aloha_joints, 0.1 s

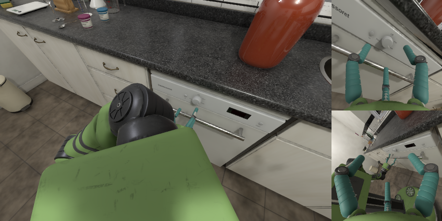R joints 34 23 -7 111 -70 84 -23, 418 -42 992, -10 99 -11, 96 6 -28, 102. L joints -54 14 -14 138 -97 -65 -20, 266 346 779, 71 71 0, 33 -33 89, 82. Torso joints 581. Camera 71 70 1241, 17 56 -81, 96 -30 0
[-0.937, 0.243, -0.248, 2.401, -1.690, -1.138, -0.343, 0.80, 0.587, 0.398, -0.121, 1.943, -1.227, 1.473, -0.399, 1.00, 0.581]

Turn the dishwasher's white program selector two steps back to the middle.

[-0.957, 0.234, -0.275, 2.399, -1.733, -1.152, -0.323, 0.80, 0.587, 0.398, -0.121, 1.943, -1.227, 1.473, -0.399, 1.00, 0.581]
